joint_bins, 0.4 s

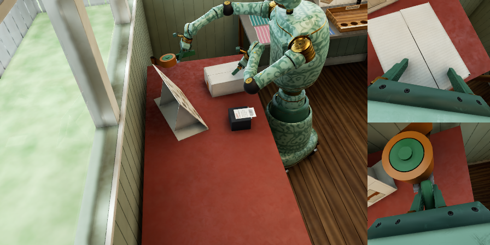R joints 99 30 -102 60 103 -61 49, 719 -236 133, 46 11 -88, 4 -99 -10, 22. L joints 73 16 -88 133 71 -117 115, 367 -38 120, 50 -32 -81, -54 -84 0, 100. Torso joints 292. Base. Camera 720 1659 1353, 2 -72 -70, -99 8 -11

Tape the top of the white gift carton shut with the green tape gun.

140 130 139 126 175 91 147 27 128 127 128 128 130 125 131 232 128 128 128 128
